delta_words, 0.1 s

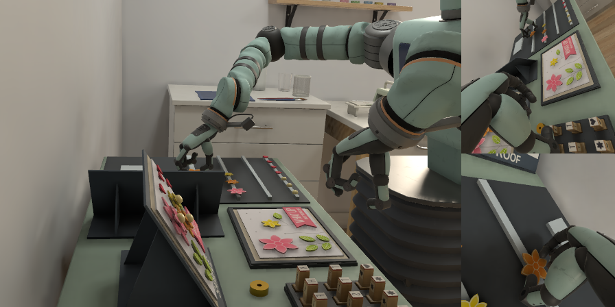R -64 339 1066, 0 100 0, -87 0 -49, 17, tips 13 19 90, 14 60 91, 5 37 57. L 169 218 594, 0 100 0, 61 0 -79, 25, tips 13 -13 91, 13 -65 92, 6 -36 63. Base. Camera 1152, 1 26 97, 100 -5 0

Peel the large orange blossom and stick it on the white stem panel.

R up 1 close 3t500501500i500498500m500500500 L right 0 open 1t500500500i500500500m500500500 B500500500
